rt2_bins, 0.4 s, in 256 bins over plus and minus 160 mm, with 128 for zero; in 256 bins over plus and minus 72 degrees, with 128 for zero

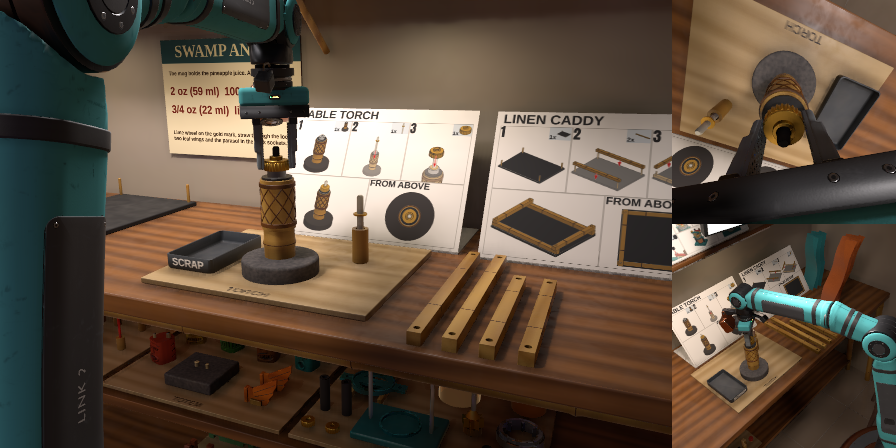R 737 -16 207, 0 0 -100, -35 94 0, 41. Camera -226 -294 364, 95 18 -26, 18 -98 -2

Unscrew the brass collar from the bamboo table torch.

0 128 128 128 128 128 211 252
